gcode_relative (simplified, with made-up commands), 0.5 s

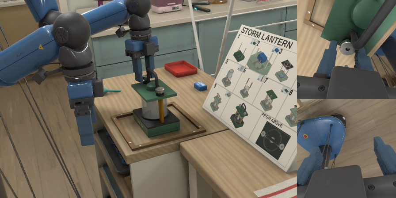R 312 -334 160, 1 0 -100, 0 -100 0, 94. L 469 11 146, 0 0 -100, -85 -53 0, 35. Base. Camera 404 -1068 539, 6 91 -40, 99 -10 -8

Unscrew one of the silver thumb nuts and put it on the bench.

T2 G91 G1 X9.1 Y0.3 Z0.2 A-0.1 B0.1 C-61.8 S14.8
